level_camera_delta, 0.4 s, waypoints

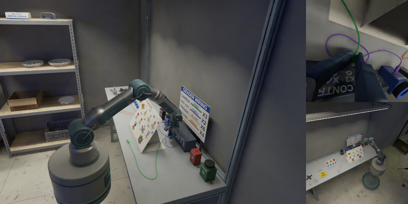R 167 904 1282, -9 94 32, -31 -33 89, 12. Base. Camera 957, 1 43 90, 100 -3 0

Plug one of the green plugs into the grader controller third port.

R500500500500500500488
